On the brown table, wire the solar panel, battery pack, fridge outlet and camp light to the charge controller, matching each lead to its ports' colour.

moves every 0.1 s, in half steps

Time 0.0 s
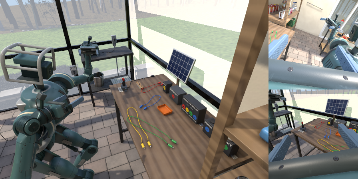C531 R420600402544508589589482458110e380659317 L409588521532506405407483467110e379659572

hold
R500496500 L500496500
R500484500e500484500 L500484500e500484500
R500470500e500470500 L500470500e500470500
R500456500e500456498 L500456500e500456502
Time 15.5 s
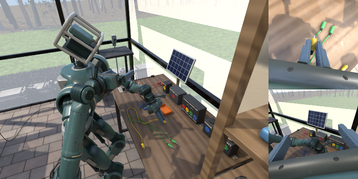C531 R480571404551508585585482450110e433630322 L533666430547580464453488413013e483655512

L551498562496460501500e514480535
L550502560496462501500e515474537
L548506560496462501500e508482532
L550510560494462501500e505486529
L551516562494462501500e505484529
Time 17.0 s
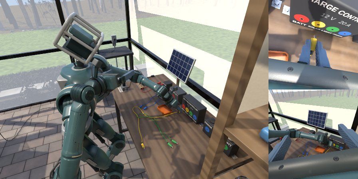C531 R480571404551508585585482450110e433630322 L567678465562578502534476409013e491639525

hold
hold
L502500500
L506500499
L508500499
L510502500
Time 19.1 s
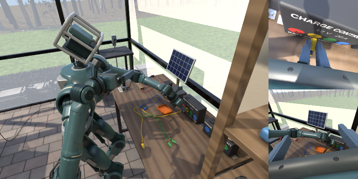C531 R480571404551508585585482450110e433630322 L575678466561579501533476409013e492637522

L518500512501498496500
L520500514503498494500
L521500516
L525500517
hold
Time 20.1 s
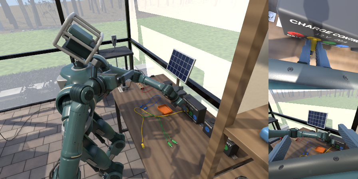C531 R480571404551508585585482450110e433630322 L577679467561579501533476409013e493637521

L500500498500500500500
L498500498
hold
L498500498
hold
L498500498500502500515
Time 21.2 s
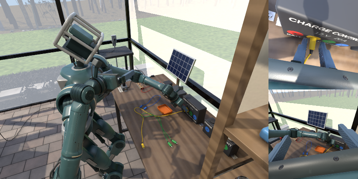C531 R480571404551508585585482450110e433630322 L576678467561579501533476409028e493637522

L476472500
L461456493500502500500
L448452484502508502503
L446464474504520503500
L448480464504530501500
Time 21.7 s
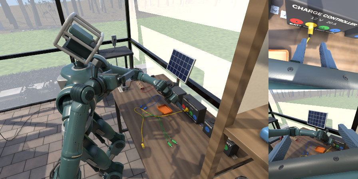C531 R480571404551508585585482450110e433630322 L564668462560580496523477405031e492635527

L449490458504534501500
L448494454506536501500
L446494453506538501500
L444494453506538501500
L444496453504536501500
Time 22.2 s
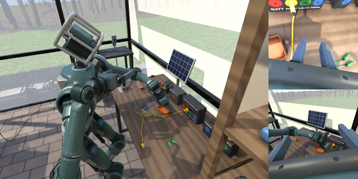C531 R480571404551508585585482450110e433630322 L550666450556580480490482402031e491635530

L446498453504536501500
L447498456504536499500
L447498456504538499500
L447500456504536499500
L447500456504536499500
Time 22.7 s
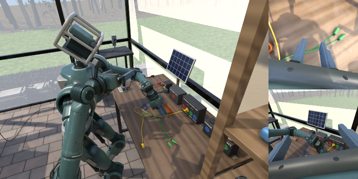C531 R480571404551508585585482450110e433630322 L536666438549580466459487410031e492635529

L447500456505536497500
L447502458505538497500
L449506458504536499500
L449506458504536499500e506492487
L447510458505536497500
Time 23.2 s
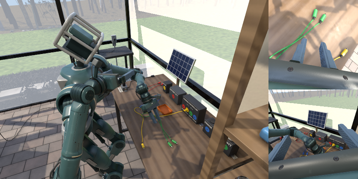C531 R480571404551508585585482450110e433630322 L522667427537581455431492428031e493635526

L445512457503538496500
L443516457503538496500
L443518457503536496500
L445522457503536496500
L447524460503536496500
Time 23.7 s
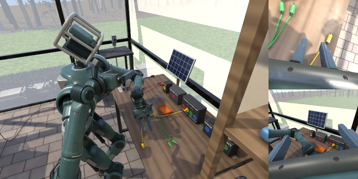C531 R480571404551508585585482450110e433630322 L507672416524581446411497455031e493636520

L450524462501534496500
L454522465501532496500
L464518473501524496500
L477512483500516498500
L489504492500508500500
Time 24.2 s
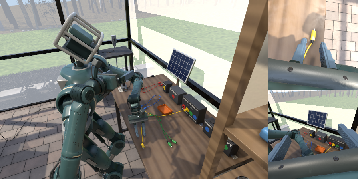C531 R480571404551508585585482450110e433630322 L497676409514581443403500476031e493637515

L496500497
hold
hold
L505512485
L510524469500498498500
L511534465500496498500
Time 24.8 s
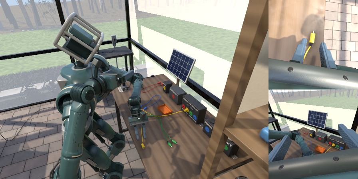C531 R480571404551508585585482450110e433630322 L498679405514581443403500476031e493638511

L509538471
L505540483500498500500
L503534493500498500469
L500522500
L500508500
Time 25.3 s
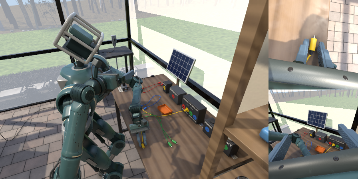C531 R480571404551508585585482450110e433630322 L500687401515581443403500474018e491643507

hold
L500502500
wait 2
L502484502500498500500
L503464507500494500500
L508438520500486500500
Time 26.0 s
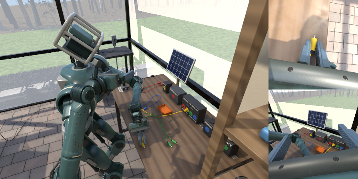C531 R480571404551508585585482450110e433630322 L500684402517581443404500472013e491641508

L513426539500476502500e515468527
L520436565500468502500
L524456588500464502500
L528472603498464502500
L528480609497466504500
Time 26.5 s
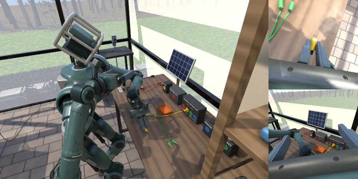C531 R480571404551508585585482450110e433630322 L505670420530581449415498447013e493637522

L528484611500466502500
L528486611500466502500
L528490611500466502500
L528492611500466502500e463488587
L528494611498466502500e458482584
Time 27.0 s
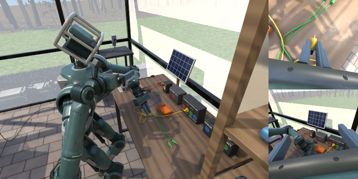C531 R480571404551508585585482450110e433630322 L512667450543581460436496423013e485635546

L528496613498464502500e452482583
L528500613498464502500
L528500613498464502500
L526502613498466502500
L525504615500464500500
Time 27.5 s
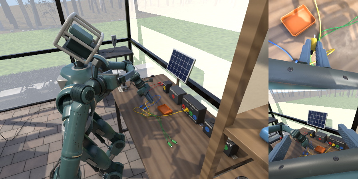C531 R480571404551508585585482450110e433630322 L520666480553581473464493407013e470631566

L525506615500464500500
L528508613498466500500
L526512613498466502500e441470544
L526516613498466500500e444472536
L524520612498466500500e447474531
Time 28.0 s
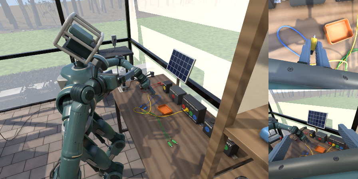C531 R480571404551508585585482450110e433630322 L527669510558581490495491401013e454624579

L524524612498466500500
L527522607498466500500
L529524597498466500500
L537524576498470500500
L543526555500476500500
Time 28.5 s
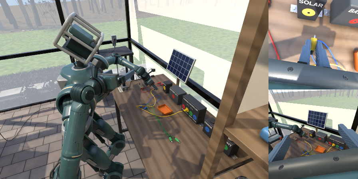C531 R480571404551508585585482450110e433630322 L534675536559580506525489404013e446621582

L543522532500482500500
L535518519500486498500
L521510510
hold
hold
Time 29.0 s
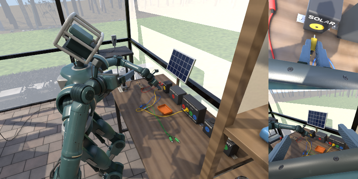C531 R480571404551508585585482450110e433630322 L542679542559580512534488407013e450625580

hold
L502498500
L506496501500500502500
L510496502
L511498504500498502500
L511498504
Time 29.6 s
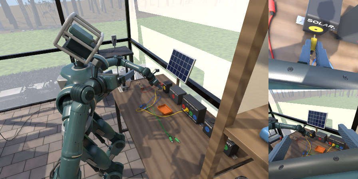C531 R480571404551508585585482450110e433630322 L544678542558581512535489407013e452625579

L512498502
L509498504
L509500504
L509500504
L511498504
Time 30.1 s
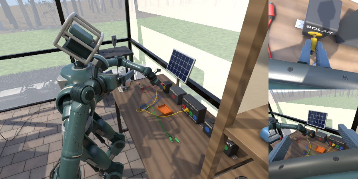C531 R480571404551508585585482450110e433630322 L546678543557581512535489407013e453625579

L511498504
L511496506500500498500
L513496506501500494500
L517496509
L519494510501498494500
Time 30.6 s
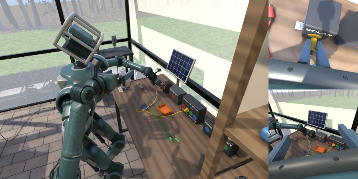C531 R480571404551508585585482450110e433630322 L547678544557581511535488407013e454626578

L522494512
L522494512
L522494512503498493500
hold
hold
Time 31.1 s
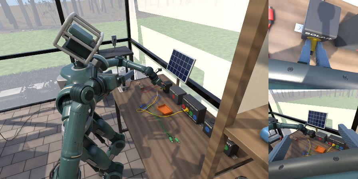C531 R480571404551508585585482450110e433630322 L549678544558581512535488407013e454626578

hold
L506498503500500498500
L498500500500500500500
L496500497500500502500
hold
hold
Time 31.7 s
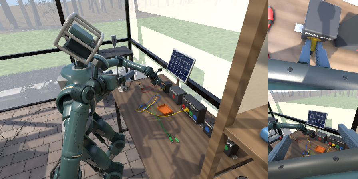C531 R480571404551508585585482450110e433630322 L549678544557581512536488407013e454626578

L496502497500502500515
hold
L498500500
hold
L498498500
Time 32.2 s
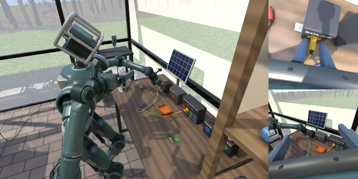C531 R480571404551508585585482450110e433630322 L548678544557581511535488407028e454626578

L490486498
L478470498
L458456506500498500500
L441452520502496500503
L442472548506496503500
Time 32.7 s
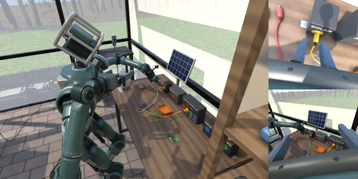C531 R480571404551508585585482450110e433630322 L540670545557581513536489407031e448621582

L456498573507494503500
L489518583509492504500
L519524581509492504500
L537528574507494503500e517504495
L542526567508494501500
